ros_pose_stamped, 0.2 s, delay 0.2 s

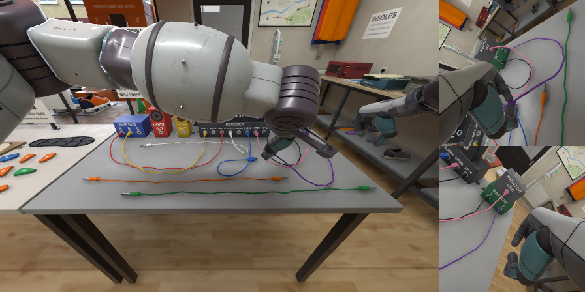R 699 -500 145, 10 -26 -96, 99 0 10, 5, tips 24 40 133, 26 77 136, 9 54 93. L 652 -164 117, 28 24 -93, -72 69 -4, 0, tips 23 -43 133, 27 -71 136, 9 -55 79. Base. Head 0 33. Camera 267 0 397, 84 0 -55, 0 -100 0
right_pose: {position: {x: 0.6985, y: -0.5005, z: 0.1451}, orientation: {x: 0.703, y: 0.697, z: -0.057, w: 0.128}}
right_gripper: {position: 0.0053}
right_thumb: {thumb_x: 0.0245, thumb_y: 0.0398, thumb_z: 0.1332}
right_index: {index_x: 0.0262, index_y: 0.0769, index_z: 0.1357}
right_middle: {middle_x: 0.0089, middle_y: 0.0541, middle_z: 0.0925}
left_pose: {position: {x: 0.6519, y: -0.1640, z: 0.1168}, orientation: {x: -0.389, y: 0.902, z: 0.056, w: 0.180}}
left_gripper: {position: 0.0000}
left_thumb: {thumb_x: 0.0232, thumb_y: -0.0432, thumb_z: 0.1332}
left_index: {index_x: 0.0269, index_y: -0.0714, index_z: 0.1359}
left_middle: {middle_x: 0.0087, middle_y: -0.0554, middle_z: 0.0786}
base: {forward: 0.0000, left: 0.0000, turn_left: 0.000}
head: {pan: 0.000, tilt: 0.577}

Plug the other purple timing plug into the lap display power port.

right_thumb: {thumb_x: 0.0244, thumb_y: 0.0399, thumb_z: 0.1332}
right_index: {index_x: 0.0264, index_y: 0.0772, index_z: 0.1356}
right_middle: {middle_x: 0.0089, middle_y: 0.0544, middle_z: 0.0924}
left_pose: {position: {x: 0.7448, y: -0.1767, z: 0.1520}, orientation: {x: -0.270, y: 0.946, z: 0.033, w: 0.177}}
left_thumb: {thumb_x: 0.0247, thumb_y: -0.0513, thumb_z: 0.1292}
left_index: {index_x: 0.0282, index_y: -0.0626, index_z: 0.1316}
left_middle: {middle_x: 0.0087, middle_y: -0.0554, middle_z: 0.0785}
base: {forward: -0.0001, left: 0.0000, turn_left: 0.000}
